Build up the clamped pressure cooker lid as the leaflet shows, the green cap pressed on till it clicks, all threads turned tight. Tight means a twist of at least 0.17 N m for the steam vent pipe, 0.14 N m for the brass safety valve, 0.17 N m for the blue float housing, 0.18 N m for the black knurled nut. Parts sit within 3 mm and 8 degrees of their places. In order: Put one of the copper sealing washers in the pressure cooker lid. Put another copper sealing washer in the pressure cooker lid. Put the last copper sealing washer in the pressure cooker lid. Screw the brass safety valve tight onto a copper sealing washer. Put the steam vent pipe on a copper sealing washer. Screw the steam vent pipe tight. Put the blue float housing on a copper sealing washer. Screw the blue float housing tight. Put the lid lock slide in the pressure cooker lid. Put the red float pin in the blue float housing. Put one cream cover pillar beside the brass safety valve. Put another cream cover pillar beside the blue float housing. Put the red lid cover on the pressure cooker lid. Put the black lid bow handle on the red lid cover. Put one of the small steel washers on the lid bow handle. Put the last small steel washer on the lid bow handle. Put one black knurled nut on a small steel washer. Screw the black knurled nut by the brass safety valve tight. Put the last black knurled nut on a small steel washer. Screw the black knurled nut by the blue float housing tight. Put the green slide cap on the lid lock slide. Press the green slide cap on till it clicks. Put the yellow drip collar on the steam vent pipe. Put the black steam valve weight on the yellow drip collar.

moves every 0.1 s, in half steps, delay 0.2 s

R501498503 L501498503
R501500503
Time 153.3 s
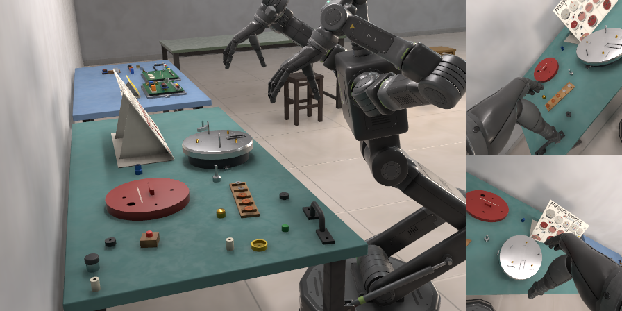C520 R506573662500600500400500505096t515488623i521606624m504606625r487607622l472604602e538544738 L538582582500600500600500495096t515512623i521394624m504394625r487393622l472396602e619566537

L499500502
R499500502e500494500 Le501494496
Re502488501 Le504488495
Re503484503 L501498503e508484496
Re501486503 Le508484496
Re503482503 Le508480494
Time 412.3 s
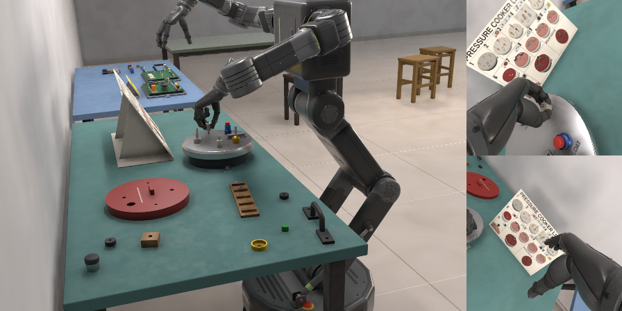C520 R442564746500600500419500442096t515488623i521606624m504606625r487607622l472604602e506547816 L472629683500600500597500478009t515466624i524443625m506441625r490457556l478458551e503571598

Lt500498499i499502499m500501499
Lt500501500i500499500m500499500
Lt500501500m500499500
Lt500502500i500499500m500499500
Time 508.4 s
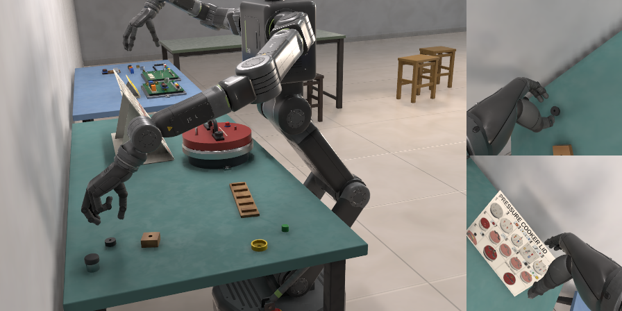C520 R412564737500600500419500441096t515488623i521606624m504606625r487607622l472604602e476547808 L420636520500600500596500527040t516481625i524426625m506426625r491460566l479461560e513563553

hold
L501498503
hold
L499506502
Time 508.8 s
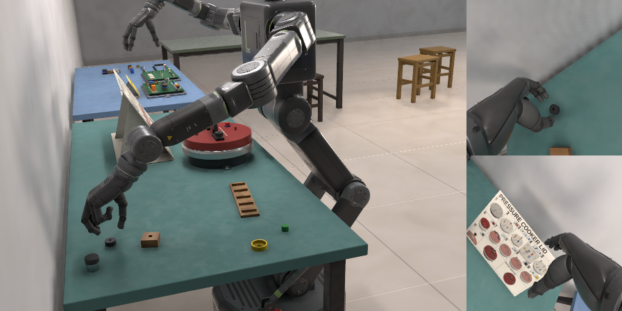C520 R412564737500600500419500441096t515488623i521606624m504606625r487607622l472604602e476547808 L420640519500600501596500530040t516481625i524426625m506426625r491460566l479461560e510567555

L499518502
L499532502
L500536500
L500532500
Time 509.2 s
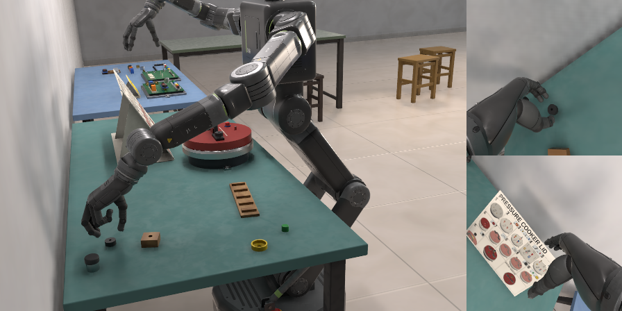C520 R412564737500600500419500441096t515488623i521606624m504606625r487607622l472604602e476547808 L419643519500600501596500529040t516481625i524426625m506426625r491460566l479461560e509568556

L502524501
L502514501
L502506501
hold
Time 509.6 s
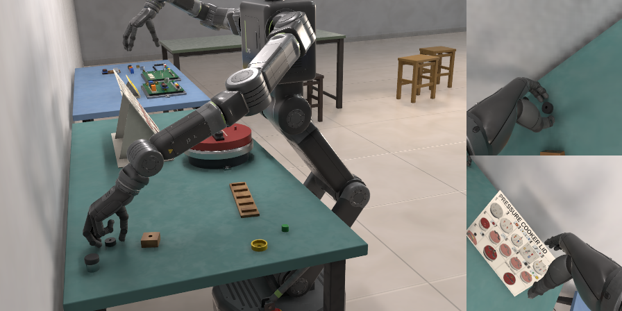C520 R412564737500600500419500441096t515488623i521606624m504606625r487607622l472604602e476547808 L419649519500600501596500529040t516481625i524426625m506426625r491460566l479461560e507572558

hold
Lt499494499i500504500m500505500
hold
Lt500495500i500504500m500505500
Lt500497500i500504500m500505500
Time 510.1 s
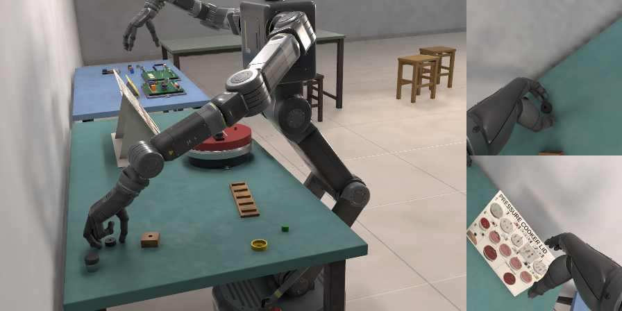C520 R412564737500600500419500441096t515488623i521606624m504606625r487607622l472604602e476547808 L419650519500600501596500529037t515479625i524427625m506428625r491460566l479461560e506573559

Lt500497500i500504500m500505500
Lt500496500i500504500m500505500
Lt500496500i500504500m500505500
Lt500501500i500504500m500501500
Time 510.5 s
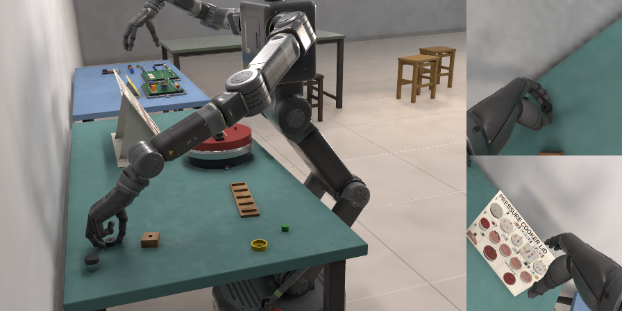C520 R412564737500600500419500441096t515488623i521606624m504606625r487607622l472604602e476547808 L419650519500600501596500529025t515474624i524432625m506435625r491460566l479461560e507573559

Li500504501
Li500504500
Lt501493499i500500499m500504499
Lt501487497i499502498m500506498r500500498l500500497
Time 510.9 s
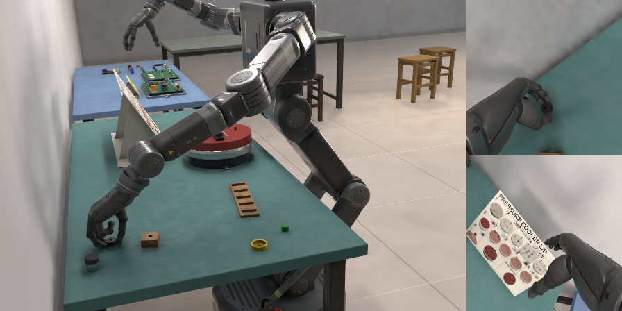C520 R412564737500600500419500441096t515488623i521606624m504606625r487607622l472604602e476547808 L419649519500600501596500529023t515474625i524437626m506436626r491460566l479461560e507573559

Lt501487497r500500497l501500497
Li499504499
Lt500491498m500506498r500500497l501499498
Ll500500498
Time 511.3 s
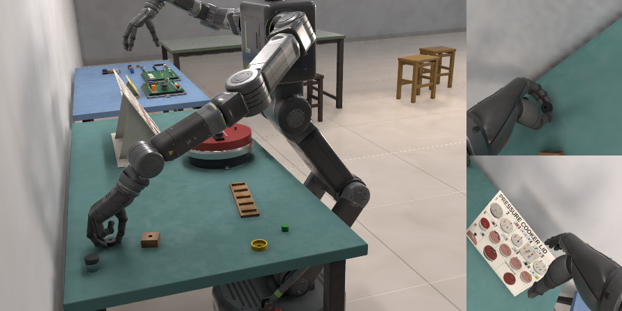C520 R412564737500600500419500441096t515488623i521606624m504606625r487607622l472604602e476547808 L419649519500600501596500529020t515471624i524436625m506437626r491460564l479461557e507573559

Lr500500497l500500498
Lr499500497l500500498
hold
Lt500490498r500499498l500499498
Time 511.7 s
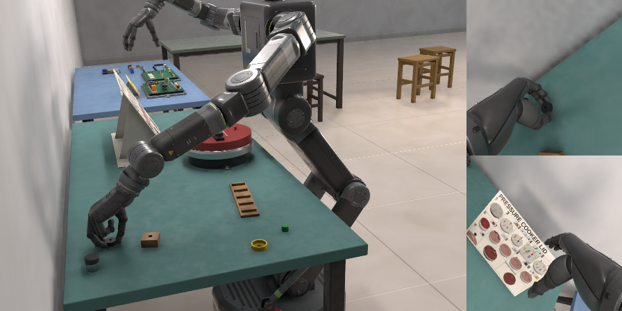C520 R412564737500600500419500441096t515488623i521606624m504606625r487607622l472604602e476547808 L419649519500600501596500529020t515472624i524437625m506438626r491460561l479460555e507573559

hold
L499498502
L499496502r499499499l500499498
hold
L502498501
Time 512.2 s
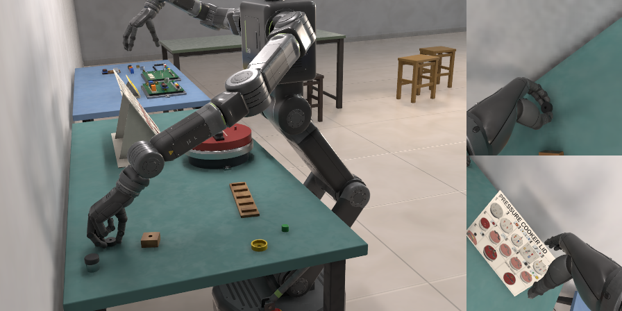C520 R412564737500600500419500441096t515488623i521606624m504606625r487607622l472604602e476547808 L419649519500600501596500529020t515471624i524437625m506438626r491459558l479459552e506573559

Lr500499499
hold
L502494501
L501476503499502502500
L497452510499508502500
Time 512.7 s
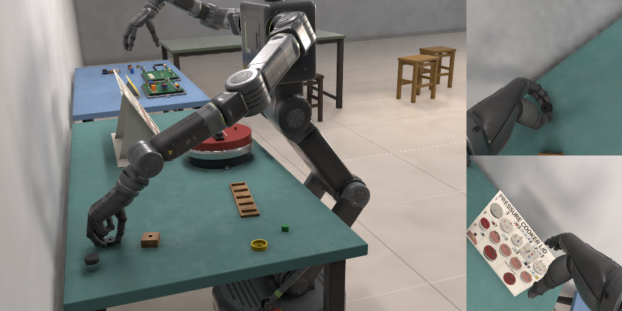C520 R412564737500600500419500441096t515488623i521606624m504606625r487607622l472604602e476547808 L419649520500600501596500529020t515471624i524437625m506437626r490458556l478458551e506573559

L489434533500518500500e519460479
L483428559500526500500
L481434586500534500500
L482442602500538500500t500489497i499505499m500507497r500499499
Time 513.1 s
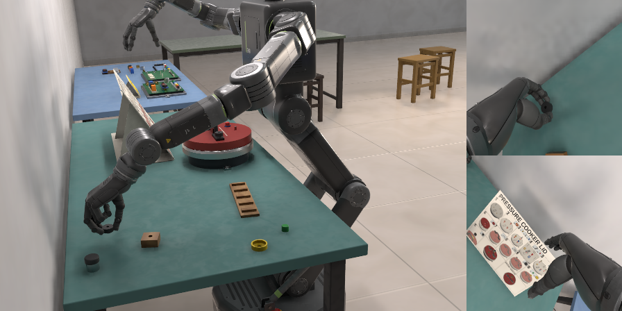C520 R412564737500600500419500441096t515488623i521606624m504606625r487607622l472604602e476547808 L418640524500600500598500521020t515471624i524437625m506437626r490458556l478458551e509568556

L486450611501540498500t501487497
L493458615501542498500t501486496i499506498m500508496e503484495
L497464615500542500500e502484497
L502468618502542501500e499488497
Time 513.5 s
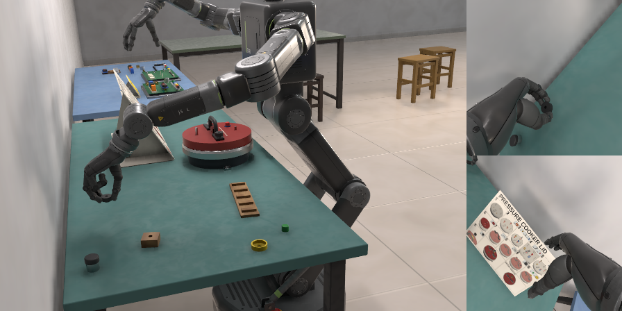C520 R412564737500600500419500441096t515488623i521606624m504606625r487607622l472604602e476547808 L414629544500600500600500496019t515471624i523437625m506438625r490457556l478458551e513562553

L508472617503542499500m499507497e496492500
L512474617503542499500
L516476619500542500500
L517478620500542500500t500489497i499505499m500506498
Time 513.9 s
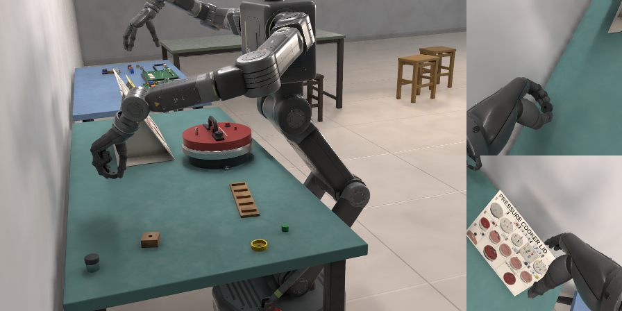C520 R412564737500600500419500441096t515488623i521606624m504606625r487607622l472604602e476547808 L415623568500600500594500467019t515471624i524437625m506438625r490457556l478458551e513560552

L523478618503544499500t500487497m500507498
L526478618503544499500t500486496i499506498e479496509
L531482616500542500500t500488496i499505498e476494510
L534484615500542500500t500490497e472500514
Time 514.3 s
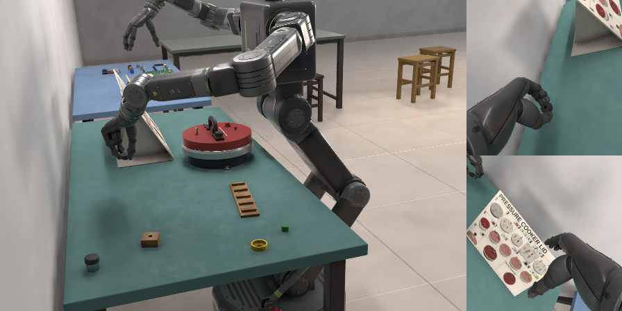C520 R412564737500600500419500441096t515488623i521606624m504606625r487607622l472604602e476547808 L419619592500600500580500440019t515471624i523437625m505438626r490457556l478458551e510560553

L539486614501542498500t500491498i500504499m501506497e471504516
L540484612503542499500e467502518
L545486612503542499500
L548488610500544500500
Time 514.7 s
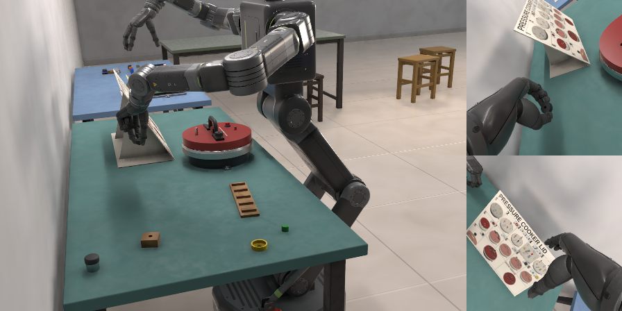C520 R412564737500600500419500441096t515488623i521606624m504606625r487607622l472604602e476547808 L425616615500600500559500420019t515472624i524437625m506438625r490457556l478458551e505559556

L551490609500544500500
L553490606500542500500
L559490604501542498500e456502533
L562492602501542498500e453502538
